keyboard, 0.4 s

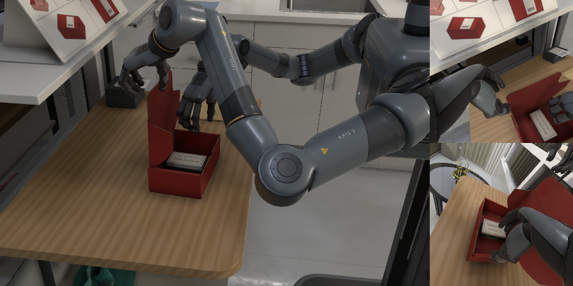R -32 582 1098, 2 100 -3, -56 -1 -83, 60, tips 17 9 124, 27 85 125, 6 85 125, -16 83 121. L -146 406 948, 8 94 32, 97 0 -23, 39, tips 17 -20 123, 26 -74 125, 6 -75 124, -15 -75 121. Base. Camera 1487, 0 51 86, 100 -1 0

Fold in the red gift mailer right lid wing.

R> d16 r5 w65 k5 e23 l5 x13 thumb 0 5 0 index 0 -4 0 middle 0 -5 0 ring 0 -4 0 L> d17 f3 w87 k5 j1 x7 thumb 0 2 1 index 0 1 1 middle 0 2 0 ring 0 2 0 B 0 0 -0.1
